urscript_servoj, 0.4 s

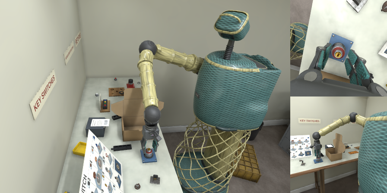R joints 112 -7 64 92 -67 -63 -6, 603 307 72, 0 0 -100, 100 7 0, 52. Torso joints 639. Base. Camera 806 1048 850, -18 -85 -50, -98 18 5
servoj([1.9498, -0.1235, 1.1169, 1.5992, -1.1643, -1.0930, -0.1072])
rq_move(137)
set_torso([0.639])
set_base([0.000, 0.000, 0.0000])

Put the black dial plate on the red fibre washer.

servoj([2.0401, -0.0843, 1.2090, 1.5928, -1.0790, -1.2007, -0.1462])
rq_move(72)
set_base([0.000, 0.000, 0.0003])
